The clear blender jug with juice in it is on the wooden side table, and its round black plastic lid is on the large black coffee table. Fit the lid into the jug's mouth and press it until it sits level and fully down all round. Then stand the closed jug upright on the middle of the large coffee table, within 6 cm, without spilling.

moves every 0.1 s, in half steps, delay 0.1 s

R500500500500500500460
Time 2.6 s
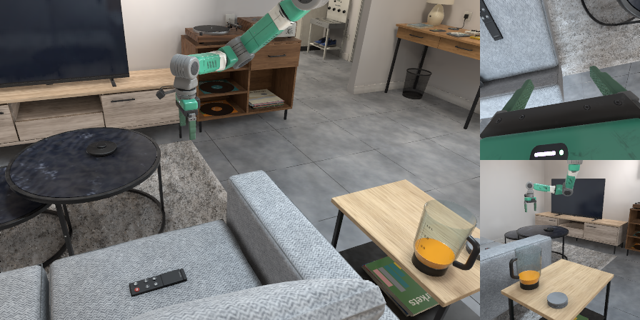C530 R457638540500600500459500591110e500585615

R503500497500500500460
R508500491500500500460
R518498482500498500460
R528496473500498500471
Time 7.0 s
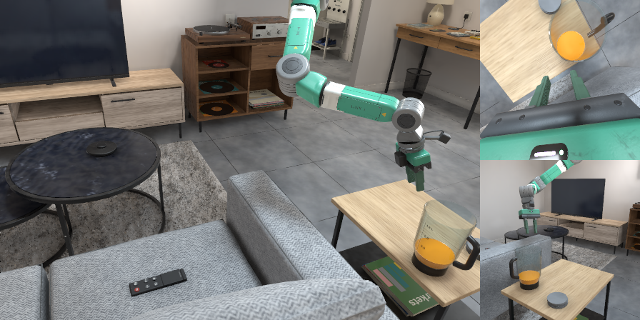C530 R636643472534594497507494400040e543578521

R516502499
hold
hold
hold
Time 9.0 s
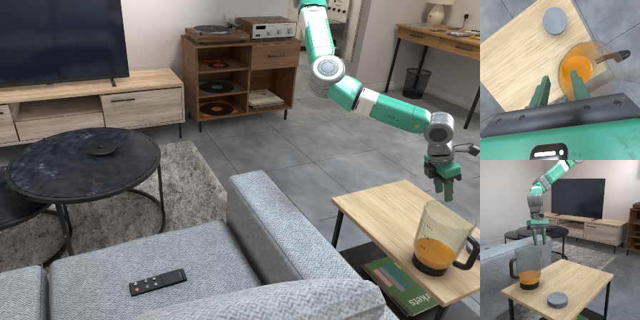C530 R660652474535594496507494400040e567577519

hold
R500502500
R500506500
R500514500
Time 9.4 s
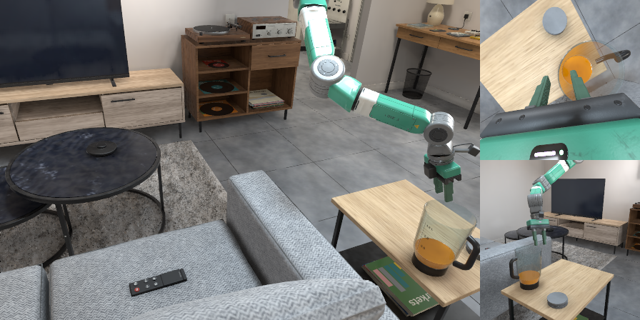C530 R660653474535594496507494400040e568577519

R500524500
R498534501
R499542502
R501542502
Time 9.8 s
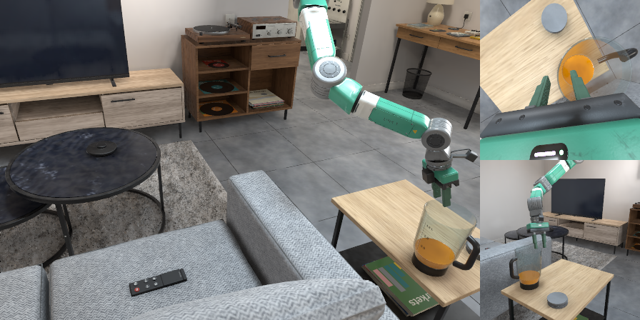C530 R660658474535594497507494400040e569578520

R500540500
R500532500
R498524501
R500516500
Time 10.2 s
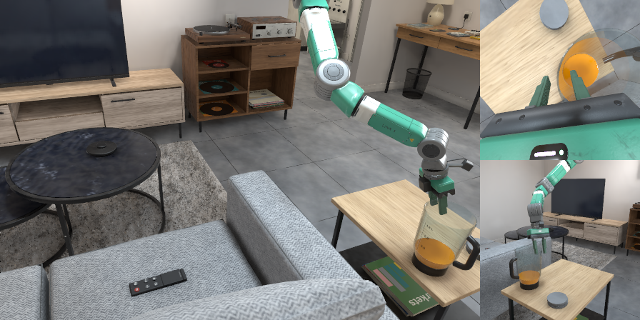C530 R660666474535594497507494400040e573581522

R500512500
R500508500
hold
hold
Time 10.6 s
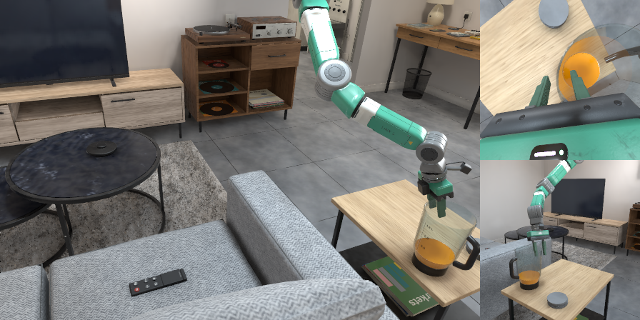C530 R660668475535594497507494400040e574581523

R500500500500500500460
hold
hold
hold
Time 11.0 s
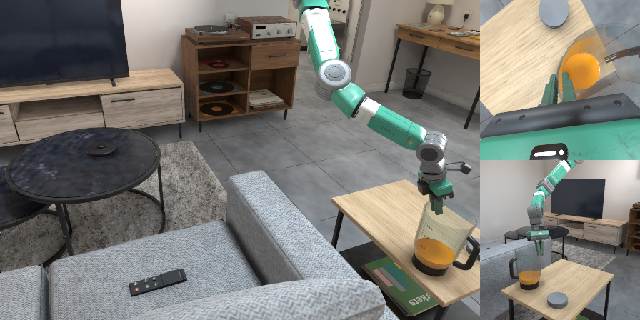C530 R660668474535594496507494400007e574581523

hold
R501496502
R501492502498500501500
R502486499
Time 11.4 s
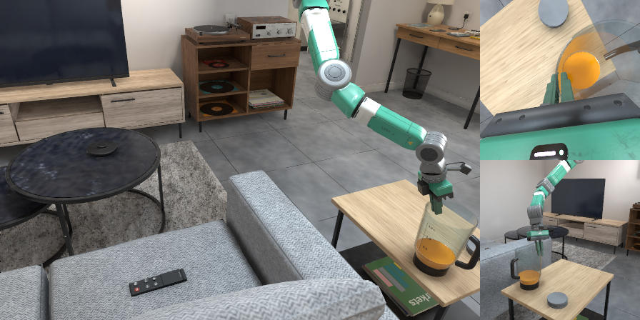C530 R660668475535594497507494400006e574581523

R503478495
R502472493494500500500
R501474496e477492492
R503478495
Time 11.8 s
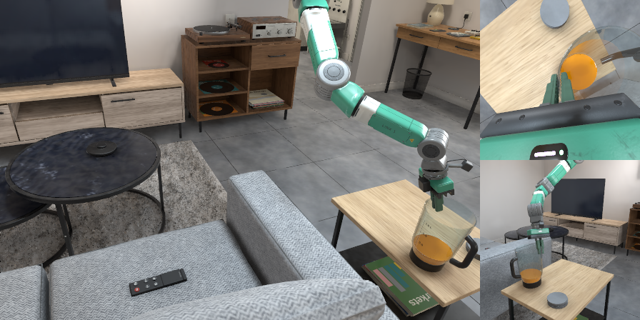C530 R660664475534594496506494400007e572580522

R501476496
hold
R500488494494500500500
R503494495
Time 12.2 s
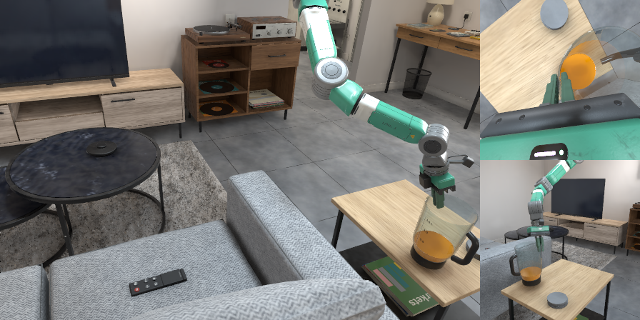C530 R660662475534594496507494400007e571579521

R503494497493498498500
hold
R501494496492500500500
hold
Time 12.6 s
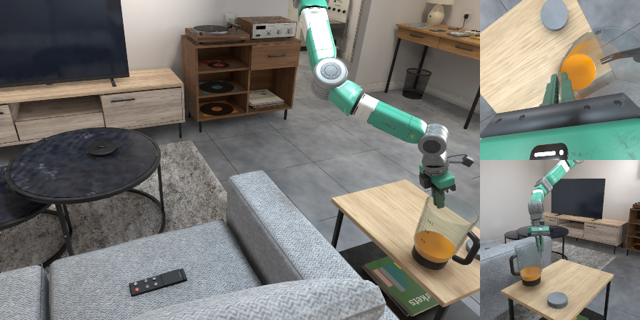C530 R660662475535594495507492401007e570580521

hold
hold
hold
hold
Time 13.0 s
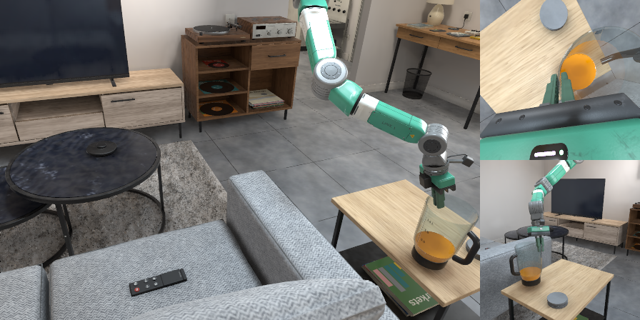C530 R660662475534594495507492401007e570580521

R502494493
hold
R502494493494500500500
hold
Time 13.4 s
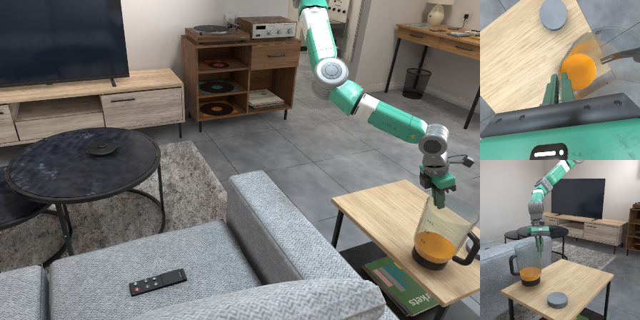C530 R660662474534594495507492401007e571580521

hold
R501494498496502499500
R500494500496504499500
R501494504496506499500
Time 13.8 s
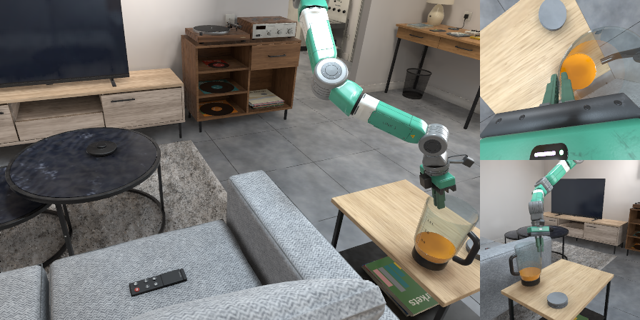C530 R660662474534594494506491401007e570580521

R502494508495508497500
R503494512496514499500
R503494516496516499500
R504494520496520499500
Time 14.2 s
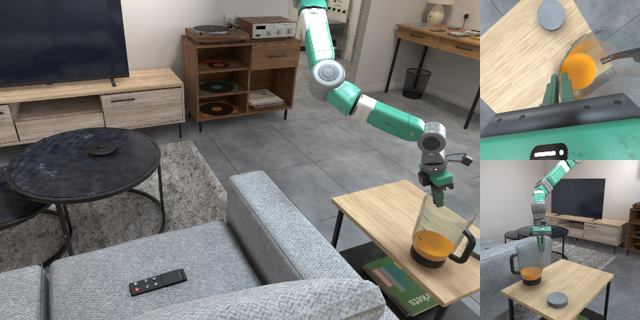C530 R660662477533594491498491400007e569581522

R505494524495522497500
R504494528497526497500
R504494528497528497500e491518511
R505494530498530499500
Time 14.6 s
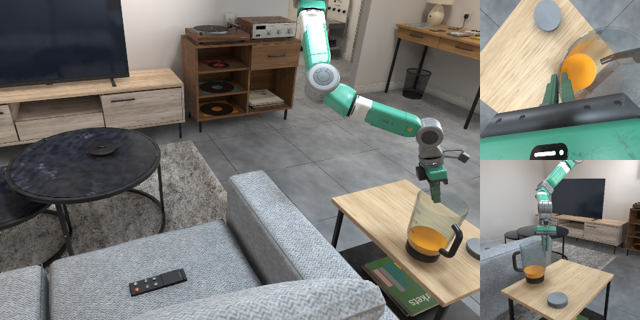C530 R661662482532594485481491402007e566585525

R505494530496534499500
R503494532496536499500
R503496532498536499500
R503496532498536499500
